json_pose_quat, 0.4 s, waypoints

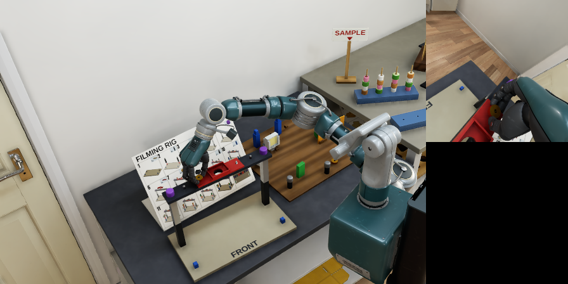R 558 166 1049, 0 -1 -100, 8 100 -1, 18, tips 14 31 123, 24 64 125, 6 64 124, -10 40 64, -21 39 57. Base. Camera -286 852 2085, 57 -52 -64, -73 -67 -11
{"arm": {"position": [0.558, 0.166, 1.049], "rotation": [0.001, -0.039, -0.999, 0.005], "gripper": 0.018, "thumb": [0.014, 0.031, 0.123], "index": [0.024, 0.064, 0.125], "middle": [0.006, 0.064, 0.124], "ring": [-0.010, 0.040, 0.064], "little": [-0.021, 0.039, 0.057]}, "base": [0.000, 0.000, 0.000]}

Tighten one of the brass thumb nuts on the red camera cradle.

{"arm": {"position": [0.557, 0.168, 1.050], "rotation": [0.001, -0.441, -0.897, 0.000], "gripper": 0.003, "thumb": [0.016, 0.044, 0.119], "index": [0.023, 0.057, 0.123], "middle": [0.006, 0.057, 0.122], "ring": [-0.010, 0.040, 0.059], "little": [-0.020, 0.039, 0.055]}}
